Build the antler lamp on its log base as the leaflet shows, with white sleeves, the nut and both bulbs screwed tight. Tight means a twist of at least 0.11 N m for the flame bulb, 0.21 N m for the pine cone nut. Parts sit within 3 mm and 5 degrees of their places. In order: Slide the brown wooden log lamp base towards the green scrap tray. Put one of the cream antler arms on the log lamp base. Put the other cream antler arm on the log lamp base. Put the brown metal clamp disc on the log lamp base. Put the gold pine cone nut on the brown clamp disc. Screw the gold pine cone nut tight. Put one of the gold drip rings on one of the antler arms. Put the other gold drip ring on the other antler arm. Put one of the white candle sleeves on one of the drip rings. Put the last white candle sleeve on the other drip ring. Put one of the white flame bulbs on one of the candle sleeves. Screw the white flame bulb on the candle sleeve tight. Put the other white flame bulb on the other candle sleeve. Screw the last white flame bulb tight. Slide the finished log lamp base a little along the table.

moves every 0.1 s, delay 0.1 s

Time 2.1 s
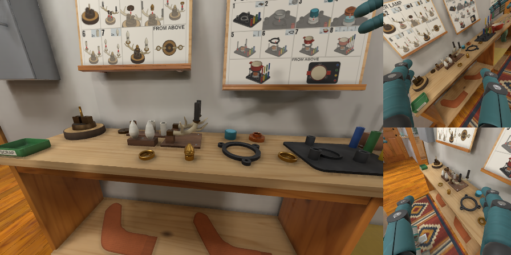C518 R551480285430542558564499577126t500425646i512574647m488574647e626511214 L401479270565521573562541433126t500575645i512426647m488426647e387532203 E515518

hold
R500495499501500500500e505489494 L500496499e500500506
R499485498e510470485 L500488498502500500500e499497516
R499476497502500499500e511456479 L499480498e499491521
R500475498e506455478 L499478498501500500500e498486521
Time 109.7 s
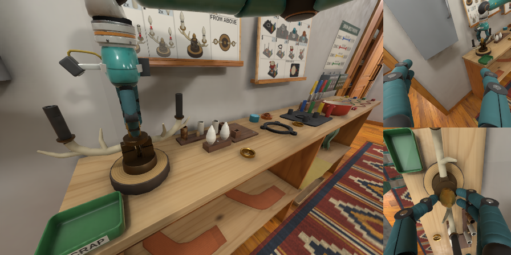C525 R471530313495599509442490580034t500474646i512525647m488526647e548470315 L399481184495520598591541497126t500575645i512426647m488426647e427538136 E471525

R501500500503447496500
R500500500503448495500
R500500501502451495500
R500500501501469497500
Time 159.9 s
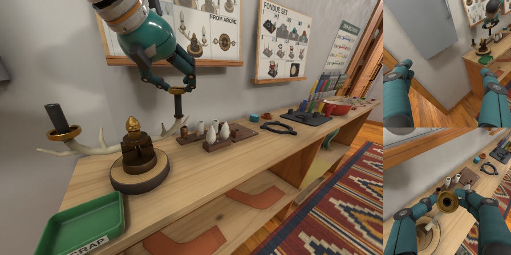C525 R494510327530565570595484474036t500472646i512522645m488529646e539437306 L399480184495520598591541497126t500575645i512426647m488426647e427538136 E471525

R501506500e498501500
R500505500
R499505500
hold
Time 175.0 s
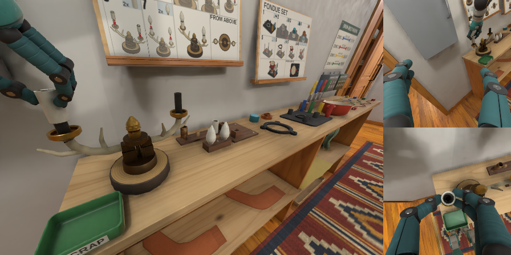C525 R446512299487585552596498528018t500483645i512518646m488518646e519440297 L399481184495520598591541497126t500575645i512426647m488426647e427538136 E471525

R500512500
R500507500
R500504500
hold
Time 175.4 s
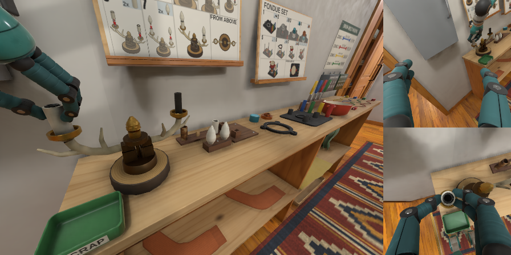C525 R446517299487584552596498528018t500483645i512518646m488518646e518443297 L399481184495520598591541497126t500575645i512426647m488426647e427538136 E471525

hold
R500500500500500500500
hold
hold
hold
R500500500
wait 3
Rt500507498i500495498m500494498
R500501500t500503499i500498499m500497499
R500502500t500499500i500501500m500501500
R501503500499500500500t500498500i500502500m500502500
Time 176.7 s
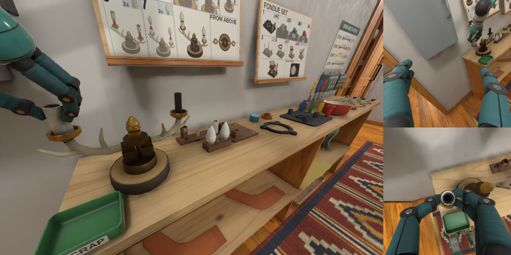C525 R446517299487584552596498528019t500482645i512518646m488519646e518443297 L399481184495520598591541497126t500575645i512426647m488426647e427538136 E471525

Rt500497500i500503500m500503500
R500501501t500496500i500504500m500504500
Rt500493500i500505500m500505500
hold
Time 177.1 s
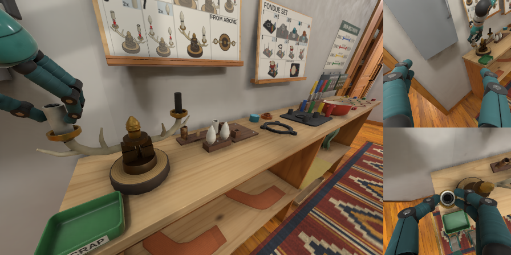C525 R446518299487585551596498528026t500478646i512522646m488522646e518443298 L399480184495520598591541497126t500575645i512426647m488426647e427538136 E471525

Rt500497500
Rt500499500
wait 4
R500498498t500495500i500505500m500505500
R501495495
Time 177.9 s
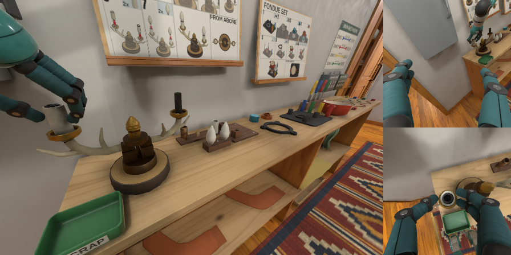C525 R446518298487585551596498528036t500473646i512525646m488526646e518443298 L399481184495520598591541497126t500575645i512426647m488426647e427538136 E471525

R504491491
R508487491501500500500
R519481500502501501500
R531477512502502501500
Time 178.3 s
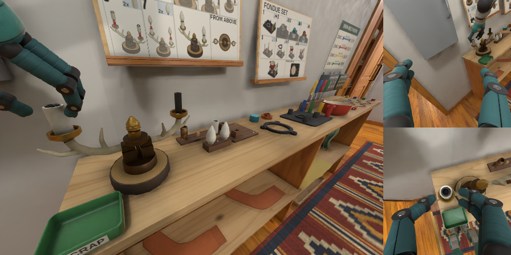C525 R449513295487584552596498528043t500469646i512529646m488530646e519440297 L399481184495520598591541497126t500575645i512426647m488426647e427538136 E471525

R540478524502503501500
R545482533502503500500
R547488538502504500500
R547492540502505500500e552494513
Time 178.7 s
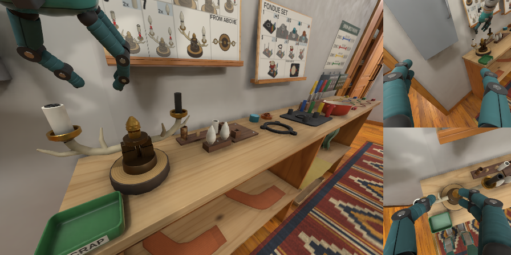C525 R466505307487582555597499524043t500469646i512529646m488530646e535434303 L399481184495520598591541497126t500575645i512426647m488426647e427538136 E471525

R547498541502505500500e550497510
R546503541503505500500e548502508
R544511541503505500500e545509508
R542515541503505500500e541511505
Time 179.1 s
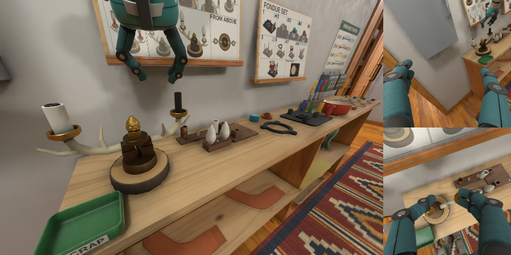C525 R489505327491580560599499516043t500469646i512529646m488530646e563434309 L399480184495520598591541497126t500575645i512426647m488426647e427538136 E471525

R541524540503504500500
R539528539503504501500
R539535537502504501500
R537537534503503500500
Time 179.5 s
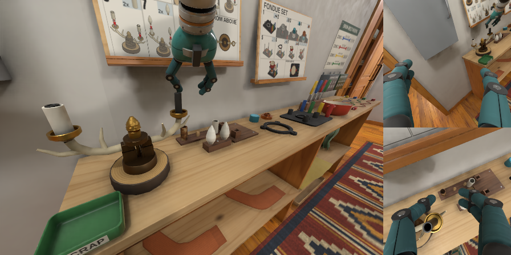C525 R507517343495578562600499510044t500469646i512529646m488530646e579442310 L399481184495520598591541496126t500575645i512426647m488426647e427538136 E471525

R537539531503502500500e524520501
R536541528503502501500e521519500
R532538524503502501500
R528533520502502501500
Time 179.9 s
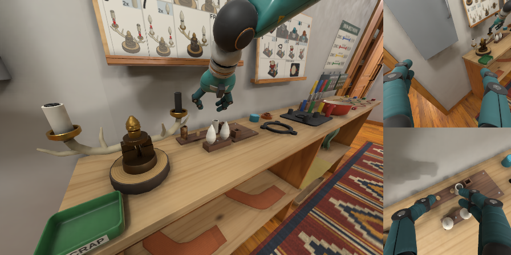C525 R522534355496575566600499507044t500469646i512530646m488530646e588451311 L399480184495520598591541497126t500575645i512426647m488426647e427538136 E471525

R521525513
R512515508501501500500
R505507504
hold
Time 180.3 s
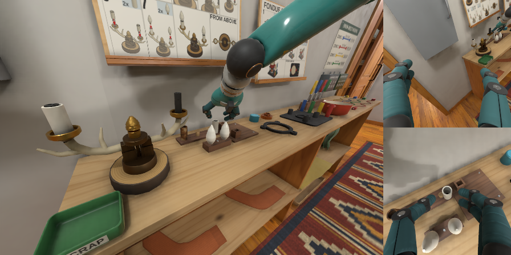C525 R528542360497574567600499505044t500469646i512530646m488530646e591455311 L399480184495520598591541497126t500575645i512426647m488426647e427538136 E471525

hold
hold
R500503502t500505500i500496500m500495500
R499507504
R498512508500499501500t500501500i500500501m500499500
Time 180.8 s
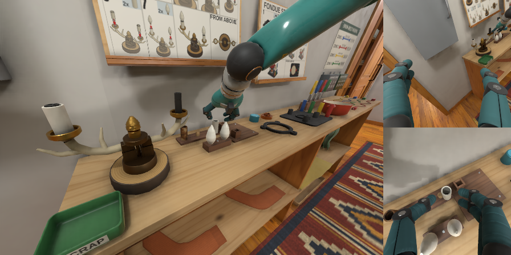C525 R528543360497574567600499505037t500472646i512527646m488527646e590456311 L399480184495520598591541497126t500575645i512426647m488426647e427538136 E471525

R498515511t500504499i500497500m500497500
R499515510t500501500i500498500m500499500
R499512508t500504499m500498499
R499509505t500499500m500499500
